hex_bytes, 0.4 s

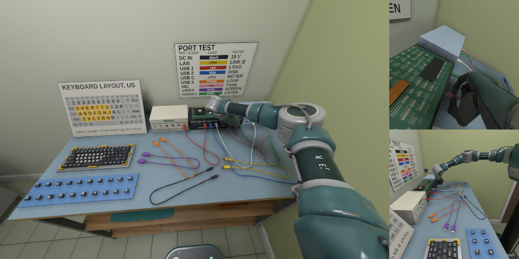R 198 531 546, 1 98 18, 100 -1 0, 0, tips 18 36 106, 21 54 108, 7 45 62, -10 44 55, -22 42 50. Base. Head -4 45. Camera 572, 0 71 70, 100 0 0

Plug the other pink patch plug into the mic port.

84D7E68128047F386DFEE80F8737B48157A67B4800800811800800800800800800800800800800800
